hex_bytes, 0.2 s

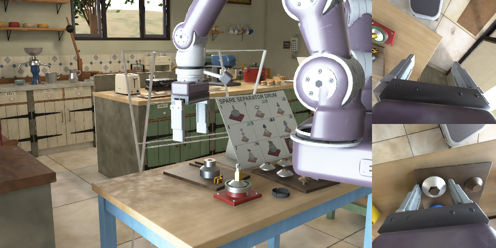R 472 443 1307, 0 100 -1, -79 -1 -61, 69. L 10 204 922, 0 100 0, -55 0 -84, 94. Base. Camera 1315, 0 20 98, 100 1 0

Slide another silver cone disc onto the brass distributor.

8067FB7FF80980D7FF78C800800800800800800000800800800
